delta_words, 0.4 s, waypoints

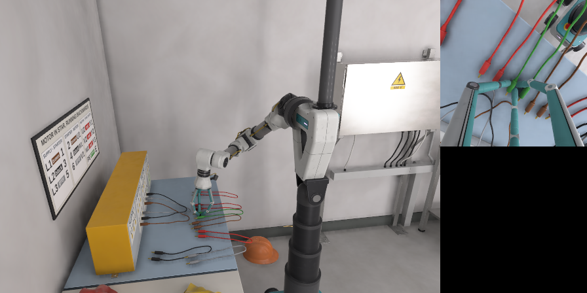R -120 814 1222, -13 99 -3, 24 0 -97, 11, tips 0 -14 198, 8 8 197, -8 7 198. Base. Camera 1675, -1 36 93, 100 3 0

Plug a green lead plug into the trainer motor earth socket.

R right 1 down 2 tipnear 5 tipleft 20 close 11t500508498i496495498m505494498 B500500500
